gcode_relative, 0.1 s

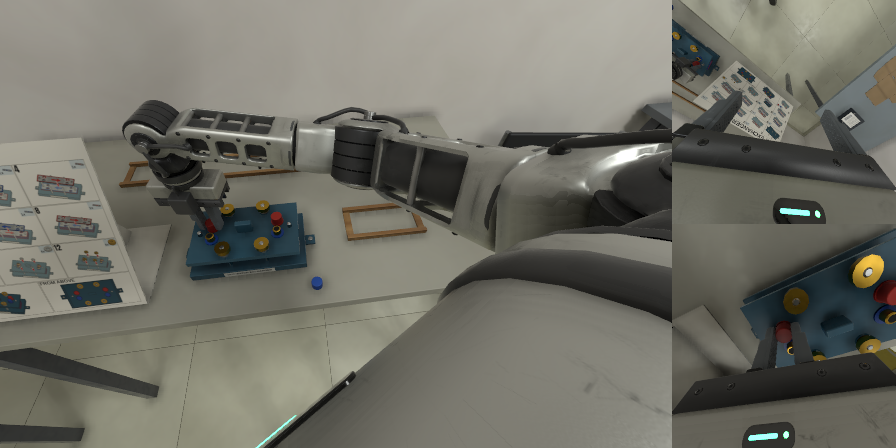R 521 -43 898, 1 0 -100, -62 -79 0, 21. L 411 368 1352, 0 0 -100, 0 100 0, 110. Base. Head -36 52. Camera 101 -44 1329, 50 -36 -79, -59 -81 0

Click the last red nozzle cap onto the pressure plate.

T1 G91 G1 X0.0 Y0.0 Z0.0 A0.0 B0.0 C0.0 S0.0
